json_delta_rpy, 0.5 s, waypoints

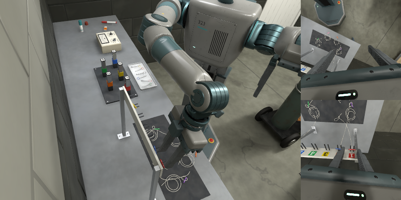R 732 121 334, 23 -19 -96, 65 76 0, 46. L 472 341 494, 0 0 -100, 0 100 0, 128. Camera 1043 225 921, -60 -34 -72, -54 84 5

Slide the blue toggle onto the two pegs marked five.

{"right": {"position": {"x": -24.0, "y": -44.0, "z": -2.0}, "rotation": {"roll": -0.1, "pitch": 0.2, "yaw": 5.4}}, "left": {"position": {"x": 0.3, "y": -0.6, "z": 0.0}, "rotation": {"roll": 0.1, "pitch": 0.0, "yaw": 0.0}}}
